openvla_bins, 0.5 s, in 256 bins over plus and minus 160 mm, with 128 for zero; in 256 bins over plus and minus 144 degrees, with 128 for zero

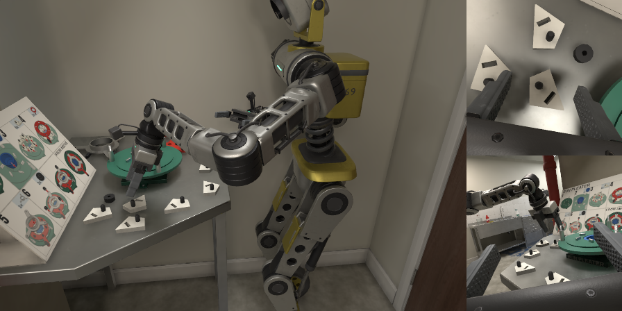R -8 -130 1120, -58 13 -81, -80 -30 52, 110. L -271 75 840, -42 86 27, -29 -42 86, 74. Base. Camera 514, -1 -90 -44

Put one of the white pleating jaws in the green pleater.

128 128 128 128 128 128 255 128 141 130 128 128 128 171 128 128 128
